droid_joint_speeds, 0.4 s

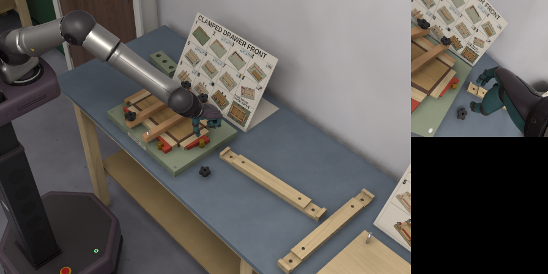R joints 72 60 12 65 34 46 -90, 418 -523 170, 0 0 -100, 100 1 0, 50, tips 16 15 124, 24 80 125, 7 80 125, -10 40 66, -21 39 59. Torso joints 829. Base. Camera -448 -1492 1440, 47 53 -71, 74 -67 0

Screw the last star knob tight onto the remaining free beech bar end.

[0.11, 0.58, 0.04, -0.57, -0.14, 0.29, -0.39, 0.46, -0.002, -0.015, 0.002, 0.001, 0.006, 0.000, 0.000, 0.007, 0.003, 0.000, 0.000, 0.003, 0.000, 0.000, 0.005, 0.000, 0.000, 0.000, 0.000]
